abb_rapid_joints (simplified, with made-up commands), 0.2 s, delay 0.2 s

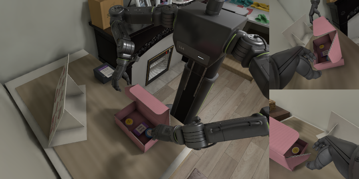R joints 76 64 -89 128 53 -57 80, 459 -154 205, -10 33 -94, 99 0 -11, 46, tips 13 10 105, 18 68 105, 3 69 105, -10 69 102, -23 70 92. L joints 91 51 -108 91 125 -49 -45, 508 167 186, -18 -6 -98, -32 95 0, 37, tips 12 -14 104, 18 -65 105, 4 -64 105, -11 -65 102, -23 -67 92. Torso joints 772. Base. Camera 828 316 824, -47 -49 -73, -74 68 2
T_ROB_R: MoveAbsJ [75.8,63.8,-89.3,127.7,52.8,-57.3,80.2], v10, fine, tool0;
T_ROB_R: g_MoveTo 45.8;
T_ROB_R: Set_thumb [13.0,10.2,104.6];
T_ROB_R: Set_index [17.6,68.5,105.3];
T_ROB_R: Set_middle [3.0,68.8,105.2];
T_ROB_R: Set_ring [-10.4,68.6,102.2];
T_ROB_R: Set_little [-23.3,70.1,91.5];
T_ROB_L: MoveAbsJ [90.7,50.8,-107.9,91.3,124.9,-49.0,-45.0], v10, fine, tool0;
T_ROB_L: g_MoveTo 37.4;
T_ROB_L: Set_thumb [12.5,-14.4,104.2];
T_ROB_L: Set_index [17.8,-64.6,105.0];
T_ROB_L: Set_middle [3.5,-64.3,105.1];
T_ROB_L: Set_ring [-10.5,-65.1,102.2];
T_ROB_L: Set_little [-23.3,-66.9,92.3];
Set_torso [772.0];
Set_base [0.0,0.0,0.0];

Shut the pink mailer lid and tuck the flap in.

T_ROB_R: MoveAbsJ [76.4,64.8,-88.4,132.8,53.6,-68.1,102.0], v150, fine, tool0;
T_ROB_R: g_MoveTo 55.4;
T_ROB_R: Set_thumb [13.0,5.2,104.5];
T_ROB_R: Set_index [17.6,73.5,105.3];
T_ROB_R: Set_middle [3.0,73.8,105.2];
T_ROB_R: Set_ring [-10.4,73.6,102.2];
T_ROB_R: Set_little [-22.8,73.1,92.0];
T_ROB_L: MoveAbsJ [99.0,57.9,-115.9,102.1,115.7,-38.5,-18.3], v300, fine, tool0;
T_ROB_L: g_MoveTo 45.2;
T_ROB_L: Set_thumb [12.6,-10.7,104.2];
T_ROB_L: Set_index [17.6,-68.3,105.0];
T_ROB_L: Set_middle [3.6,-68.1,105.1];
T_ROB_L: Set_ring [-10.6,-68.6,102.2];
T_ROB_L: Set_little [-23.2,-70.9,91.3];
Set_torso [771.1];
Set_base [0.0,0.1,0.0];
